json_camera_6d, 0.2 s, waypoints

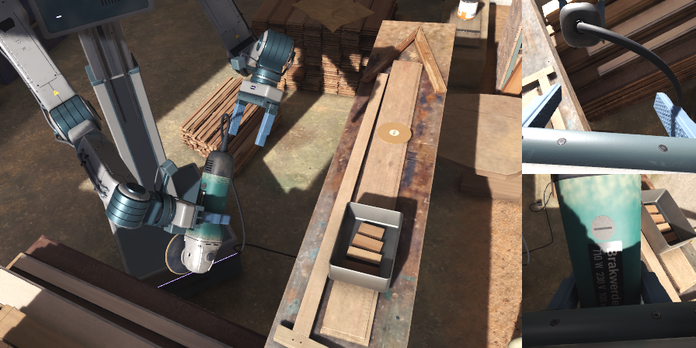R -101 92 1040, 73 16 67, 65 15 -74, 59. L -34 -91 1098, -32 94 10, -56 -27 79, 110. Camera 1746, -8 -70 -71
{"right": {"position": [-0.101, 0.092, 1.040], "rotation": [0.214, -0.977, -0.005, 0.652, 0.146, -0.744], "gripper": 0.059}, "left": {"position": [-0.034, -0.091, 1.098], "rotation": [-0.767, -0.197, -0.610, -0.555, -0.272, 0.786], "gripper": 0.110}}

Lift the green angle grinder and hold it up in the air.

{"right": {"position": [-0.103, 0.096, 1.030], "rotation": [0.433, -0.851, -0.298, 0.461, 0.493, -0.738], "gripper": 0.049}, "left": {"position": [-0.045, -0.088, 1.098], "rotation": [-0.430, -0.053, -0.901, -0.845, -0.330, 0.422], "gripper": 0.110}}
